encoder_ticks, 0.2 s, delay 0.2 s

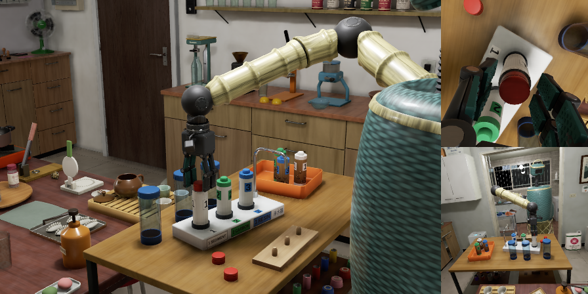R joints 114 17 64 98 112 70 -36, 713 75 1069, -1 0 -100, 95 30 -1, 53. Torso joints 710. Base. Camera -453 936 1616, 74 -60 -29, -63 -78 -1
3349,2246,2775,3165,3324,2847,1635,53,710,0,0,2048

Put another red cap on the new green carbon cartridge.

3369,2250,2791,3163,3344,2870,1630,53,710,0,0,2048
